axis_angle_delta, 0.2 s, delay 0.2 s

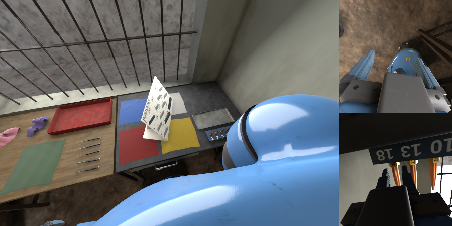R 223 -744 904, 91 -38 -16, 39 92 0, 30. L 180 550 883, 0 0 -100, 71 -71 0, 94. Base. Head -25 54. Camera 97 -31 1661, 53 -24 -81, -41 -91 0

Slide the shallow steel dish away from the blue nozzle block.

right position: -1.6 1.8 7.3; rotation: -0.54 -0.84 -0.05 0.5
left position: 0.0 0.0 0.0
base: 0.0 0.0 0.0
